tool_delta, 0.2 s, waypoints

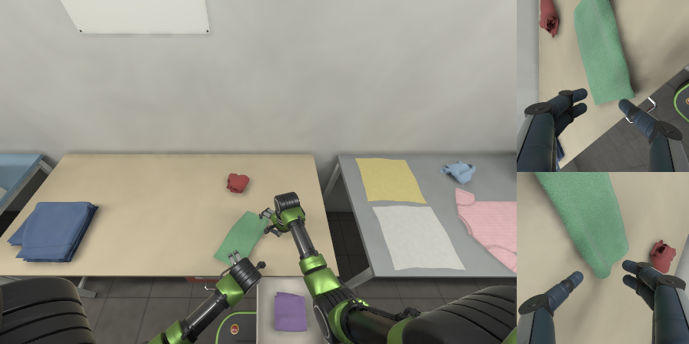R 42 880 406, -42 84 35, -50 -54 68, 55, tips 0 -37 146, 12 35 147, -12 36 147. L -87 877 236, -33 72 61, 35 69 -63, 44, tips 0 31 146, 12 -30 147, -12 -30 147. Base. Head 0 52. Camera 1745, 0 78 62, 100 0 0

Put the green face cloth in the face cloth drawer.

R507500497504496512501t500500500i500500500m500500500 L491492503503514515499t500500500i500500500m500500500 B500500500 E501500
